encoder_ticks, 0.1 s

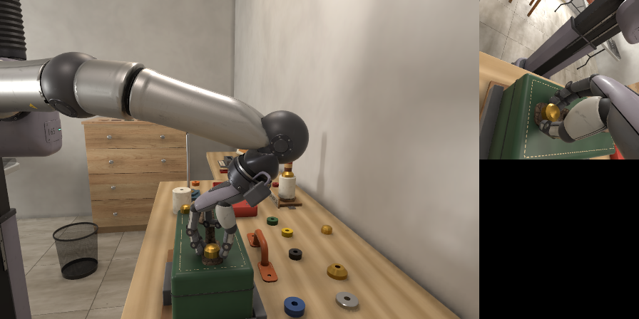R joints 98 39 43 33 141 109 18, 485 -375 940, 0 0 -100, -84 54 0, 24, tips 12 21 105, 19 57 106, 5 58 105, -8 34 55. Torso joints 793. Base. Camera 454 -783 1168, 17 96 -21, 99 -17 2
3167,2496,2535,2426,3652,3292,2256,24,12,21,105,19,57,106,5,58,105,-8,34,55,793,0,0,2048

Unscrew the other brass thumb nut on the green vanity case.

3187,2575,2563,2477,3744,3215,2508,24,12,21,105,19,57,106,5,58,105,-8,33,55,793,0,0,2048
